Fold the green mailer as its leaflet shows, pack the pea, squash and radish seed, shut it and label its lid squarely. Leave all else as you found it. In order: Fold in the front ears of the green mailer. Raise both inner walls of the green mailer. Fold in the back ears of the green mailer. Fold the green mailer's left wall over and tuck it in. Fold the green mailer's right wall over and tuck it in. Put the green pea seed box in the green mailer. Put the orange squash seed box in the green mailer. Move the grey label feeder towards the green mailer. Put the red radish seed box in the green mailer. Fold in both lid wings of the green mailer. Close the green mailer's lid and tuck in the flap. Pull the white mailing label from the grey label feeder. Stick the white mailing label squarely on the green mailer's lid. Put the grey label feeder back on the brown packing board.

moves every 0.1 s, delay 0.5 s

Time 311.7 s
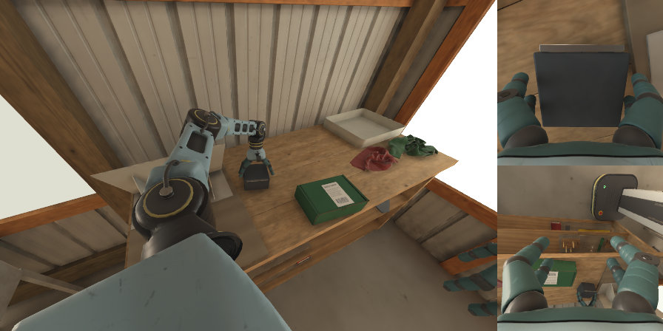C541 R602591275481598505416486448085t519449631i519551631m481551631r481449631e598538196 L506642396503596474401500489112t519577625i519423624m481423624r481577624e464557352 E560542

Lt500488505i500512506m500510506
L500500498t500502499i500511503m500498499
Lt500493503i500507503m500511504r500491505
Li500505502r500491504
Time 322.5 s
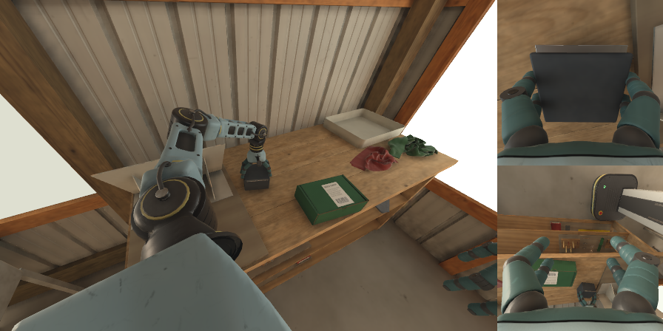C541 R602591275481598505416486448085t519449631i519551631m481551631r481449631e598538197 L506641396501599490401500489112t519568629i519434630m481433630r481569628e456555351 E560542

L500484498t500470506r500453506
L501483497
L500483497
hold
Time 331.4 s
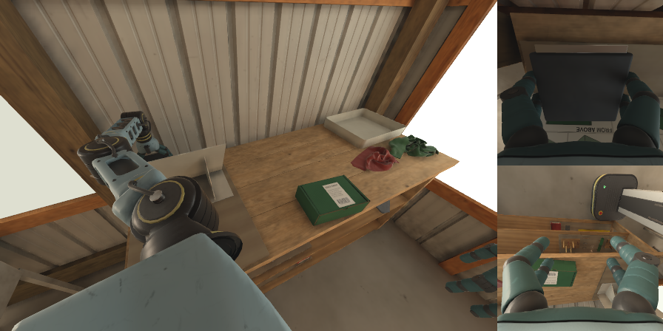C542 R603591274481598505416486448085t519449631i519551631m481551631r481449631e599539195 L386628400496599509590500543112t519568629i519434630m481433630r481569629e419561323 E560542

hold
hold
hold
hold
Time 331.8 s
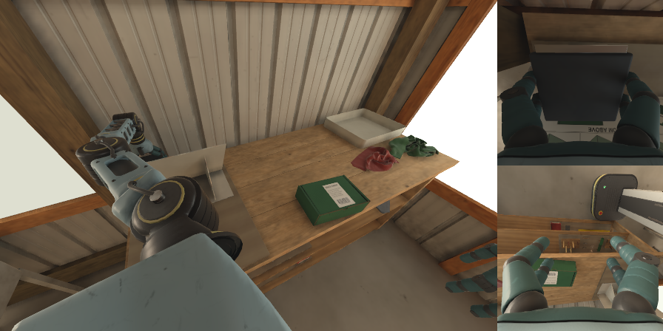C542 R603591274481598505416486448085t519449631i519551631m481551631r481449631e599539195 L382628398496599509590500543112t519568629i519434630m481433630r481569629e419561323 E560542

L503490495
hold
hold
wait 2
L499496496
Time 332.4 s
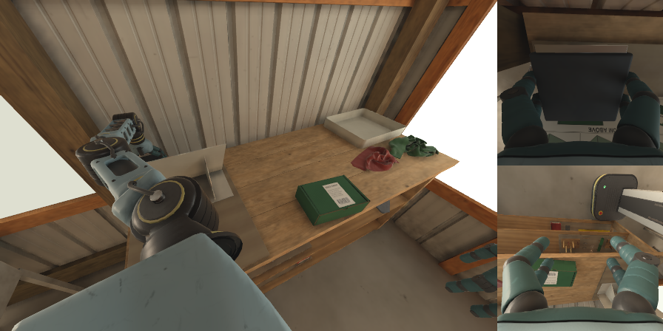C542 R603591274481598505416486448085t519449631i519551631m481551631r481449631e599539195 L382628398496599509590500543112t519568629i519434630m481433630r481569629e418561323 E560542

L496501495
L494505495
L494506494
L495504495
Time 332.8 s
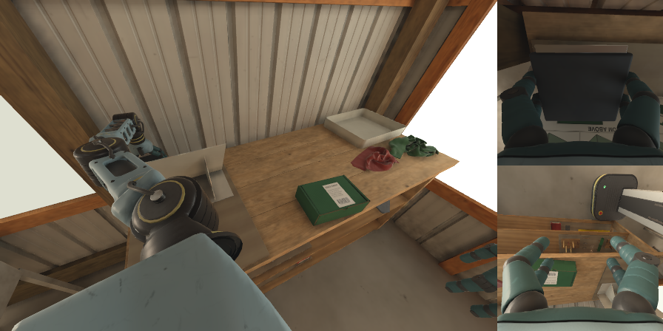C542 R603591274481598505416486448085t519449631i519551631m481551631r481449631e599539195 L382628398496599509590500544112t519568629i519434630m481433630r481569629e418561323 E560542

L498503495
L499502495
L501502495
L501501496
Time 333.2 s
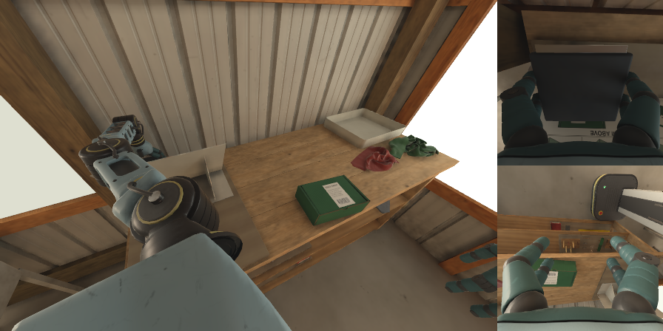C542 R603591274481598505416486448085t519449631i519551631m481551631r481449631e599539195 L381631397496600509590500543112t519568629i519434630m481433630r481569629e420563324 E560542

L502500496
L501497496
hold
L501495495
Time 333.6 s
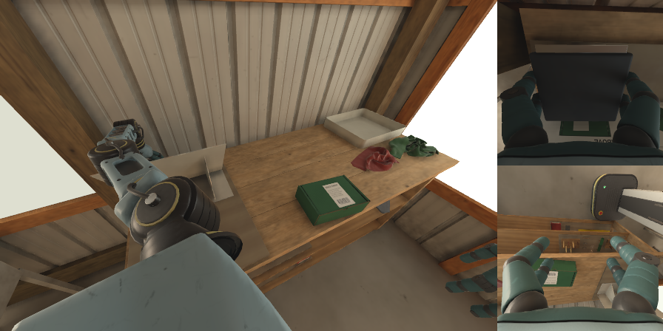C542 R603591274481598505416486448085t519449631i519551631m481551631r481449631e599539195 L380635397496599509590500543112t519568629i519434630m481433630r481569629e421565326 E560542

L500501496t500477506i500535506m500536506r500465507
L500501495t500493503i500512504m500512504r500488504
Lt500501500i500499500m500499500r500501500
Lt500503500i500497500m500497500r500503500
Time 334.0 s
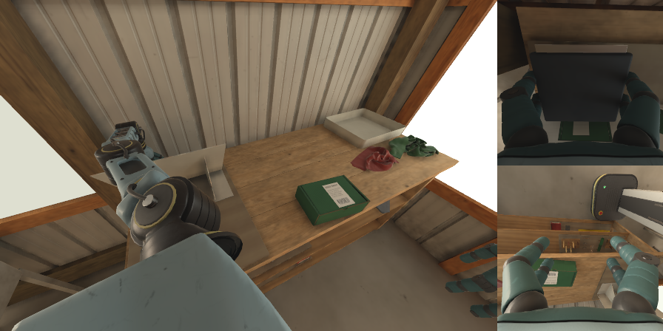C542 R603591274481598505416486448085t519449631i519551631m481551631r481449631e599539195 L379637397495600509590500543112t519568629i519434630m481433630r481569629e423566328 E560542

Lt500504499i500496499m500496499r500504499
Lt499510494i500489493m500490493r500509494
Lt499508494i500492495m500492495r500507495
Lt499504496i500495496m500495496r500504496
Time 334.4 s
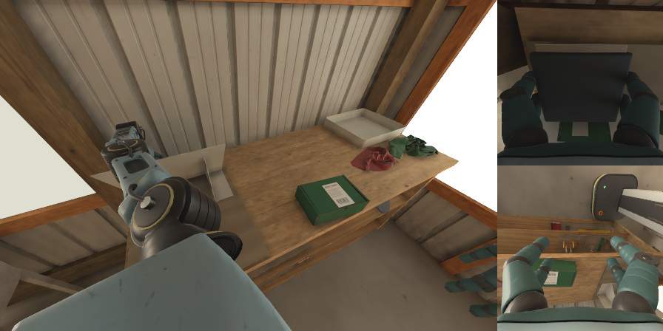C542 R603591274481598505416486448085t519449631i519551631m481551631r481449631e598539195 L379637398495600509590500543112t519570629i519432630m481431629r481571628e424566330 E560542

Lt500499500i500499499m500499499r500499500
Lm500501500
Lt500498502r500498502
hold
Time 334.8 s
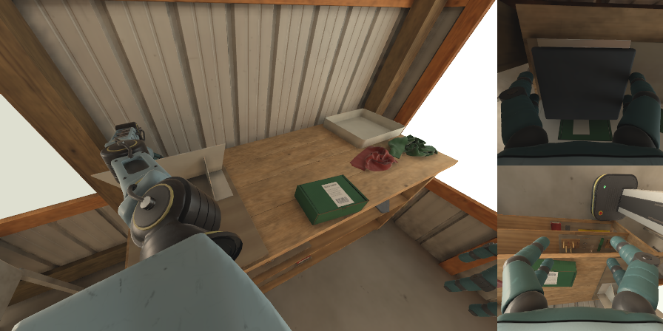C541 R603591275481598505416486448085t519449631i519551631m481551631r481449631e598539197 L379637398495599509590500544112t519579624i519424625m481423625r481579624e423567331 E560542

Lr500499501
hold
hold
hold
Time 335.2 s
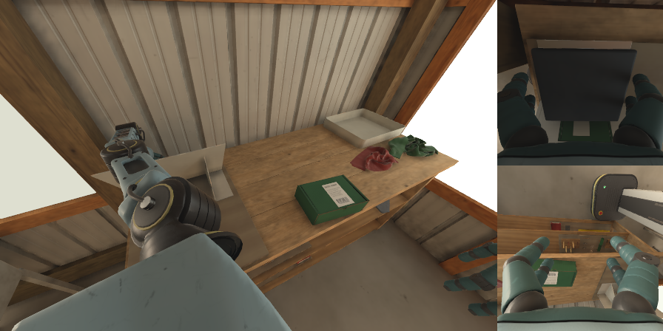C541 R603591275481598505416486448085t519449631i519551631m481551631r481449631e598539197 L379637398496599509590500543112t518578624i519423624m481423624r481578624e423567330 E560542

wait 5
L500487498
L501474498t500493504i500507504m500505503r500493504
L503462497i500511507m500511507r500488507
L505455496501500500500t500493504i500507505r500494504
L510451494503500501500t500494503i500505503m500503502r500495503e475479471
L515448493504500502500t500498501i500504501m500501500e475478467
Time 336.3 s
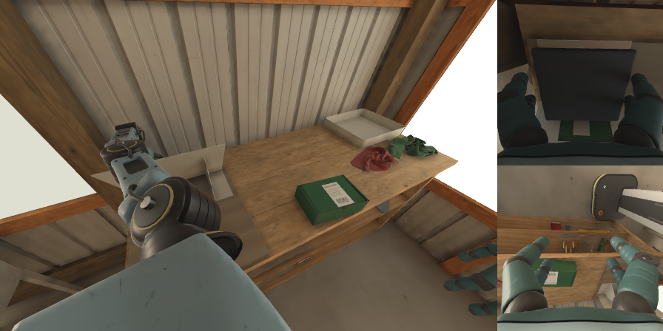C541 R603591275481598505416486448085t519449631i519551631m481551631r481449631e598539197 L379637398496599509590500543112t518577625i519423624m481423624r481578624e423566330 E560542

L520445491505500502500t500492503i500514505m500511504r500486505e476478464
L522444490506500502500t500498501i500502501m500502502r500498501e480480465
L523446489506500502500m500500501
L521451490505500502500m500497499
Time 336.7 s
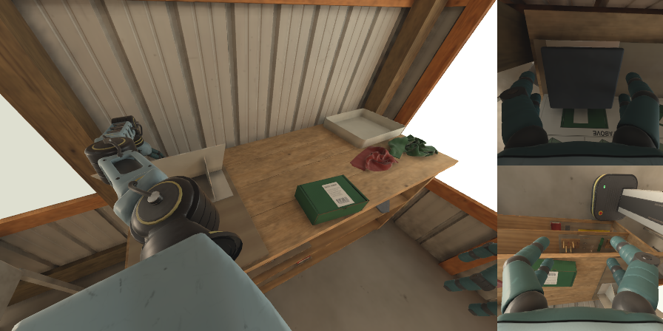C541 R603591275481598505416486448085t519449631i519551631m481551631r481449631e598539197 L380627397495599509590500544112t518570629i519431630m481432630r481569629e417560324 E560542

L516462492504500502500
L511474494
hold
hold
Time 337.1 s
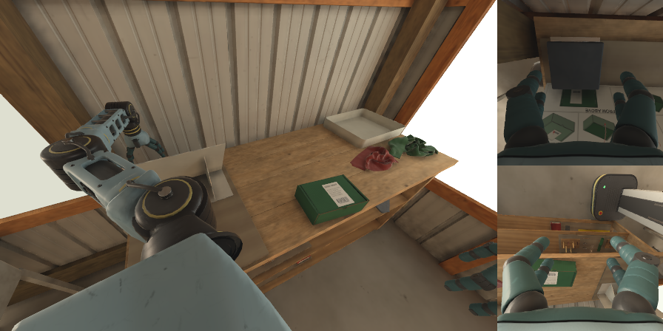C541 R603590275481598505416486448085t519449631i519551631m481551631r481449631e598538197 L386611396493599514590500543111t518565631i519438632m481436632r481563632e410553313 E560542

hold
hold
hold
hold
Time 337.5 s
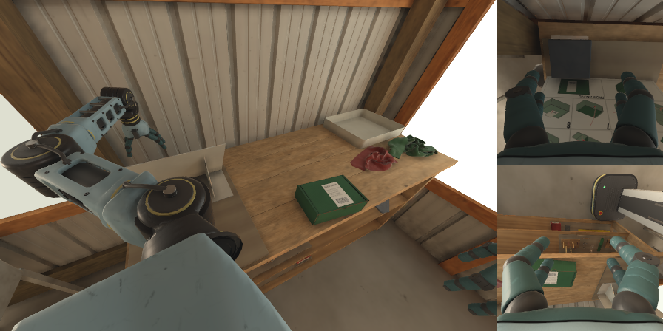C541 R603591275481598505416486448085t519449631i519551631m481551631r481449631e598539197 L390600394490598518590501543112t518566631i519435631m481434631r481566631e408550308 E560542

hold
L499500500
hold
L499501500
L499500500
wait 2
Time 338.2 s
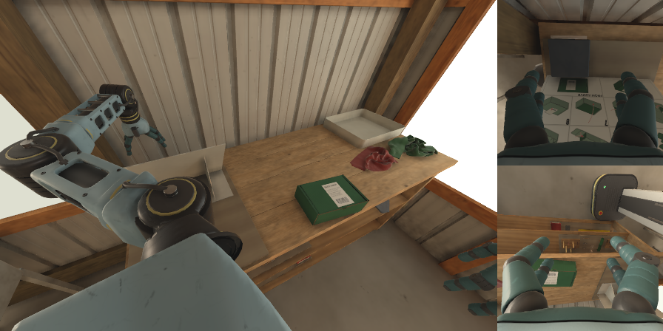C541 R603591275481598505416486448085t519449631i519551631m481551631r481449631e598539197 L391599394491598518590500543112t518566631i519435631m481434631r481566631e408550308 E560542

hold
hold
hold
hold
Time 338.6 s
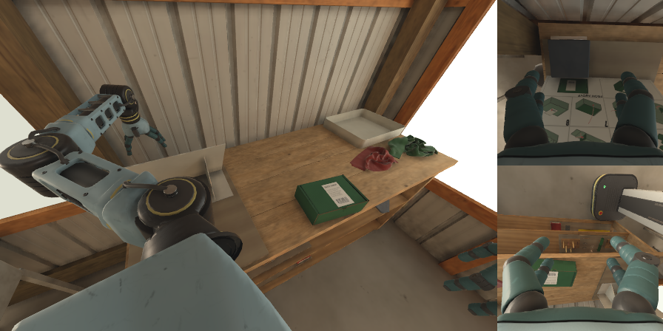C541 R603591275481598505416486448085t519449631i519551631m481551631r481449631e598539197 L391599394491598518590500543112t518566631i519435631m481434631r481566631e408550308 E560542

hold
hold
hold
hold
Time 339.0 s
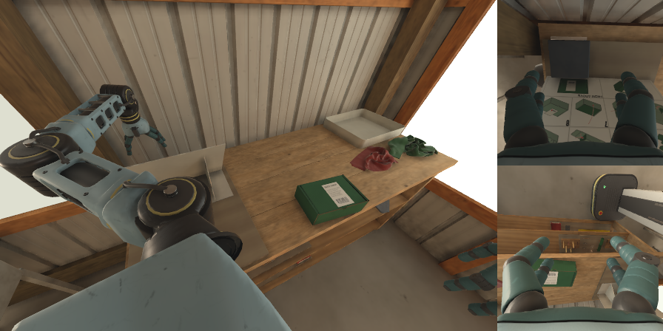C541 R603591275481598505416486448085t519449631i519551631m481551631r481449631e598539197 L391599394491598518590500543112t518566631i519435631m481434631r481566631e408550308 E560542

hold
hold
hold
hold
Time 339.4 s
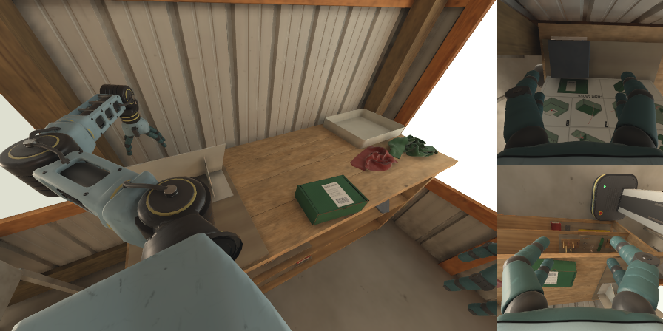C541 R603591275481598505416486448085t519449631i519551631m481551631r481449631e598539197 L391599394491598518590500543112t518566631i519435631m481434631r481566631e408550308 E560542

done
